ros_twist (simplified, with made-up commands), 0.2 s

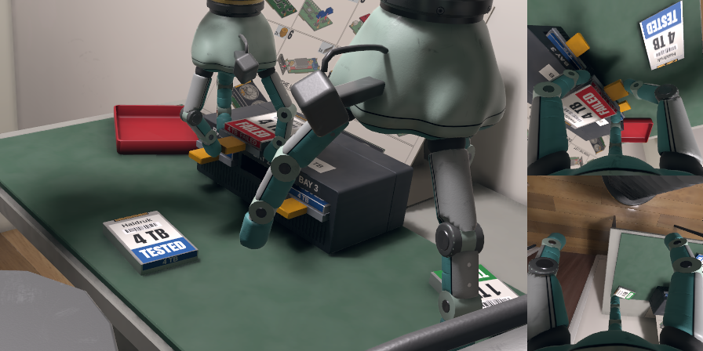R 382 40 215, 0 0 -100, 0 100 0, 142, tips 0 -82 147, 71 41 147, -71 41 147. L 405 449 114, 4 0 -100, -93 -37 -4, 63, tips 0 22 145, 42 -24 147, -42 -23 146. Camera 168 -309 448, 31 85 -43, 95 -31 9

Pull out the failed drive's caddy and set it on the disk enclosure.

right_twist: {linear: {x: 0.000, y: 0.000, z: 0.000}, angular: {x: 0.00, y: 0.00, z: 0.00}}
right_gripper: {position: 0.142}
right_thumb: {thumb_x: 0.000, thumb_y: 0.000, thumb_z: 0.000}
right_index: {index_x: 0.000, index_y: 0.000, index_z: 0.000}
right_middle: {middle_x: 0.000, middle_y: 0.000, middle_z: 0.000}
left_twist: {linear: {x: 0.024, y: 0.009, z: -0.032}, angular: {x: 0.00, y: 0.00, z: 0.00}}
left_gripper: {position: 0.048}
left_thumb: {thumb_x: 0.000, thumb_y: 0.005, thumb_z: 0.002}
left_index: {index_x: 0.000, index_y: 0.000, index_z: 0.000}
left_middle: {middle_x: 0.005, middle_y: -0.005, middle_z: 0.000}
